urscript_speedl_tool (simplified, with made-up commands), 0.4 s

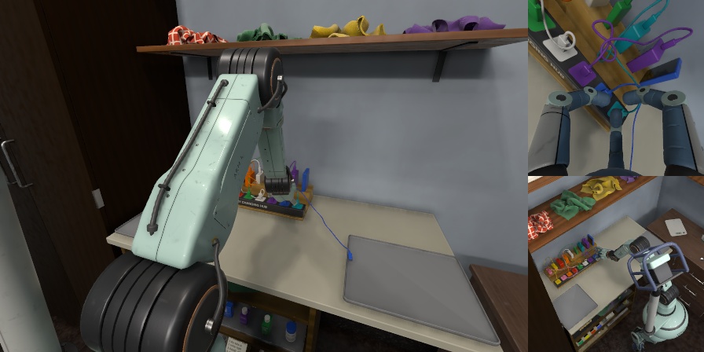R 86 444 851, 17 58 80, 97 -25 -3, 20, tips 0 -17 133, 17 9 133, -15 9 133. Base. Camera 551, 0 40 92, 100 0 0

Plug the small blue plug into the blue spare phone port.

speedl(in_tool([0.002, 0.001, -0.018, 0.00, 0.00, 0.00]), a=5)
rq_move(220)
set_thumb([0.000, 0.000, 0.000])
set_index([0.000, 0.000, 0.000])
set_middle([0.000, 0.000, 0.000])
set_base([0.000, 0.000, 0.000])
